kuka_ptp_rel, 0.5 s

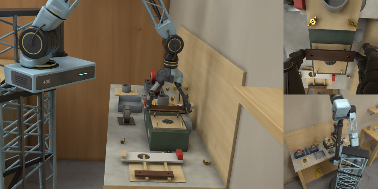R joints -26 32 11 118 -11 31 3, 525 325 156, 0 0 -100, 75 66 0, 134, tips 0 -81 176, 30 95 176, 0 77 178, -30 96 176. Torso joints 662. Camera 1332 -962 672, -57 77 -30, 79 61 6

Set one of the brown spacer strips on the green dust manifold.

PTP_REL {A1 -1.56, A2 0.92, A3 -1.27, A4 0.07, A5 -1.08, A6 -1.30, A7 1.44}
GRIP(119.5)
